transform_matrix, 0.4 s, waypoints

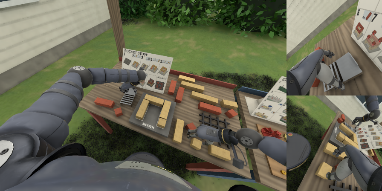R 309 -256 883, -1 0 -100, 31 95 0, 66, tips 15 6 124, 24 87 125, 6 87 125, -10 40 66, -22 39 60. L 578 228 874, 0 -1 -100, -5 -100 1, 96, tips 15 12 123, 24 -106 124, 6 -106 125, -10 -40 66, -22 -39 60. Base. Camera 122 15 1466, 59 12 -80, 21 -98 0
right matrix: -0.952 0.307 -0.005 0.309 0.307 0.952 0.000 -0.256 0.005 -0.002 -1.000 0.883; gripper: 0.066; thumb: 0.015 0.006 0.124; index: 0.024 0.087 0.125; middle: 0.006 0.087 0.125; ring: -0.010 0.040 0.066; little: -0.022 0.039 0.060
left matrix: 0.999 -0.049 0.002 0.578 -0.049 -0.999 -0.007 0.228 0.002 0.007 -1.000 0.874; gripper: 0.096; thumb: 0.015 0.012 0.123; index: 0.024 -0.106 0.124; middle: 0.006 -0.106 0.125; ring: -0.010 -0.040 0.066; little: -0.022 -0.039 0.060
base: 0.000 0.000 0.000

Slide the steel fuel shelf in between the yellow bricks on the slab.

right matrix: -0.948 0.318 -0.003 0.303 0.318 0.948 0.001 -0.277 0.003 0.000 -1.000 0.873; index: 0.023 0.088 0.125; middle: 0.006 0.088 0.125; little: -0.021 0.039 0.060
left matrix: 0.999 -0.049 0.001 0.578 -0.049 -0.999 -0.008 0.228 0.002 0.008 -1.000 0.873; thumb: 0.015 0.013 0.123
